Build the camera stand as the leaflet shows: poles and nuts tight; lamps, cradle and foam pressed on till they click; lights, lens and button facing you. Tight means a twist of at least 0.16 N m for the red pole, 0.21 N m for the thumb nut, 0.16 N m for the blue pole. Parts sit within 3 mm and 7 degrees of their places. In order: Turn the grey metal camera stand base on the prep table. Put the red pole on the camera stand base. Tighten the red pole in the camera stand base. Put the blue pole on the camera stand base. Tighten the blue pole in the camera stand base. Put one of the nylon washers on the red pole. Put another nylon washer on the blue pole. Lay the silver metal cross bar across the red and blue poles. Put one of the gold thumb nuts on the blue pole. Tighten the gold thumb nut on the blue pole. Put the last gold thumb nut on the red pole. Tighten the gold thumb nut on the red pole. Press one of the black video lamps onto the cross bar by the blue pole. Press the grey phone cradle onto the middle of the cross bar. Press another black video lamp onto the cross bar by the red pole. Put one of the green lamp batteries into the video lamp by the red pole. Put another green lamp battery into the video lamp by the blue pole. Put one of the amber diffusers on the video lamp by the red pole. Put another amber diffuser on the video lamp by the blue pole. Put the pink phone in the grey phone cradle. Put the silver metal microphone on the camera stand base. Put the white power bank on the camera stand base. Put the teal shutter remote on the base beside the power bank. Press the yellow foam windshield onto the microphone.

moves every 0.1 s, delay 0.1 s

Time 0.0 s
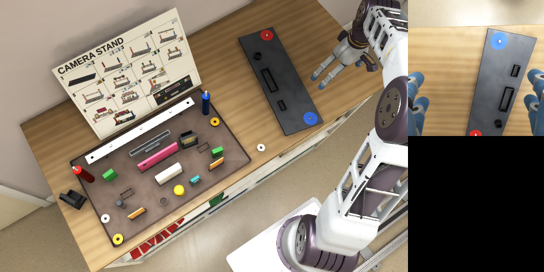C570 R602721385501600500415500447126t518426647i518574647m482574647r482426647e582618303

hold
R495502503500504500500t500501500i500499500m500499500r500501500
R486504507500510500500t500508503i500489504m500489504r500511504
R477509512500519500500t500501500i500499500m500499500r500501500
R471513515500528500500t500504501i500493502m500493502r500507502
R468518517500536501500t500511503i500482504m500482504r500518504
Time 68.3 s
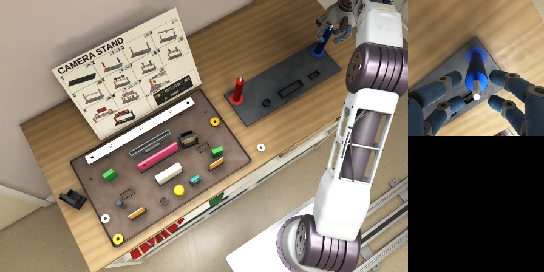C570 R609739431500600500599500513034t518475647i518525647m482524646r482476646e590652342

R508500504500442500500
R506500506501442500500
R505500507501442500500
R504500508500442500500
R502500509500441499500
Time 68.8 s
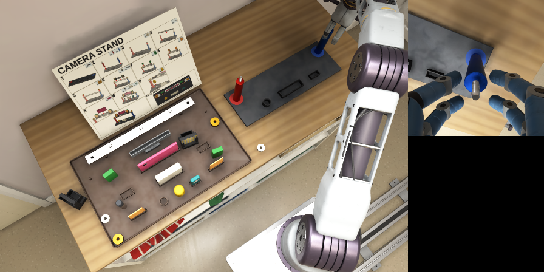C570 R613739434500600500540500592034t518475647i518525647m482525646r482476646e592655344

R500501509500441499500
R498500508500442500500
R497500508500442500500
R496501508501442500500
R494500506501442500500
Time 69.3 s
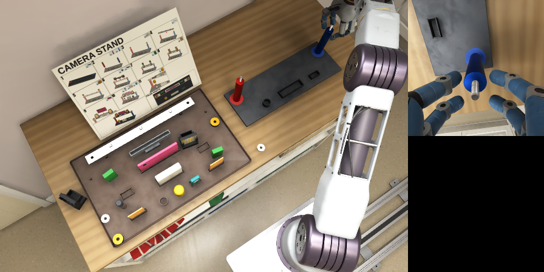C570 R612739438500600500441500581034t518475647i518525647m482525646r482476646e592660348

R493500505500442500500
R491500503500442500500
R491501502500442500500
R491500500501442500500
R491500498501441499500
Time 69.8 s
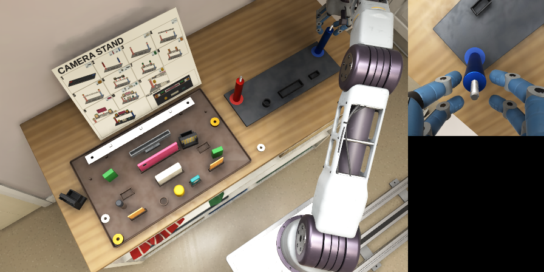C570 R608739440500600500400500492034t518475647i518525647m482525646r482476646e590661349

R492499496501441499500
R493500495500444500500
R496501495500453500500
R497502495500464500500
R498502497500479500500
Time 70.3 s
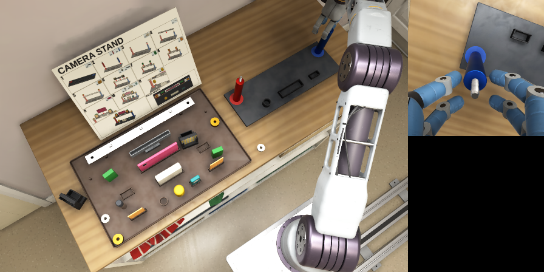C570 R605739438500600500448500415034t518475647i518525647m482525646r482476646e588657347

R499501499500492500500
hold
hold
R501500500500502500500t500505499i500496499m500497500r500503500
R501500500500503500500t500508499i500492499m500494500r500506500
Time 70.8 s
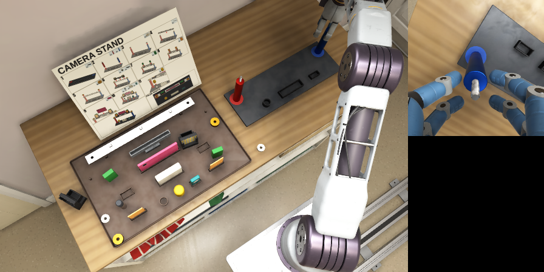C570 R605740437500600500458500409033t518476647i518525647m482524646r482476646e588657347

R501500500500504500500t500506500i500489500m500490501r500509501
R501500500500504500500t500505500i500496500m500496500r500504500
R501500500500505500500t500499500i500502500m500495500r500505500
R501501501500508500500t500504499i500495499m500496499r500503499
R501501502500516500500t500508497i500487496m500490496r500510496
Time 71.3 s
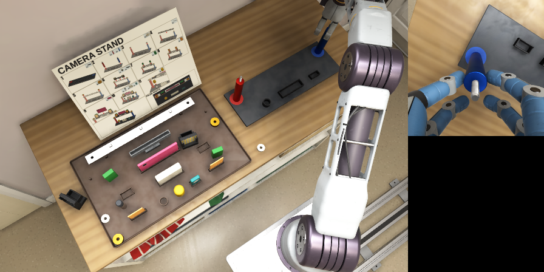C570 R605740438500600500450500413025t518479647i518520647m482516647r482484646e588657347

R502500503500526500500t500514495i500481493m500484493r500515493
R505500504499541500500t500514494i500480492m500485493r500515493
R507500505499553500500t501515494i500480492m500490496r500510496
R508500504500560500500
R509500502500562500500t501514495
